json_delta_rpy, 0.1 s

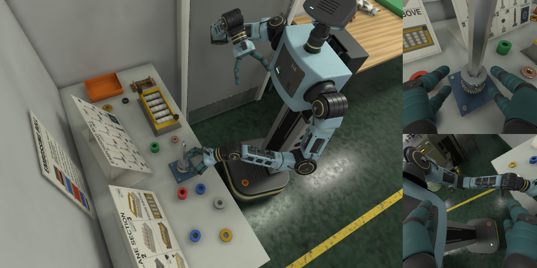R 292 21 1213, -26 73 -63, 91 -3 -41, 112, tips 19 -66 131, 19 66 131, -19 66 131, -19 -66 131. L 573 177 858, 82 -19 -54, -22 -98 1, 62, tips 19 39 131, 19 -39 131, -19 -39 131, -19 39 131. Base. Camera 719 673 1893, -19 -52 -83, -97 25 7

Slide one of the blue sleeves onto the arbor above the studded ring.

{"right": {"position": {"x": -0.4, "y": 0.0, "z": 0.1}}, "left": {"position": {"x": -7.2, "y": 17.9, "z": -5.7}, "rotation": {"roll": 0.4, "pitch": -0.1, "yaw": 1.3}, "grip": 0.56}}
